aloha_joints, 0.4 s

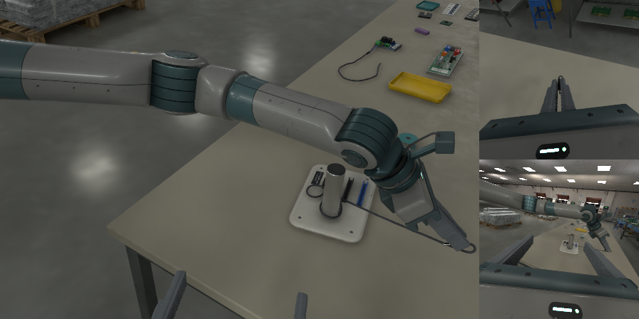R joints 24 30 -8 118 -81 63 -37, 572 -99 1035, 26 96 -7, 96 -26 -2, 128. L joints 78 13 -76 56 48 -56 -142, 943 81 912, 68 -11 -72, -17 -98 -1, 8. Torso joints 661. Camera 556 -410 1465, 5 80 -60, 100 -6 0
[1.362, 0.235, -1.328, 0.979, 0.842, -0.975, -2.472, 0.06, 0.424, 0.517, -0.142, 2.052, -1.420, 1.103, -0.645, 1.00, 0.661]

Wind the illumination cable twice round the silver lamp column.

[1.365, 0.297, -1.339, 1.363, 0.867, -1.213, -2.328, 0.00, 0.424, 0.517, -0.142, 2.051, -1.420, 1.103, -0.645, 1.00, 0.661]
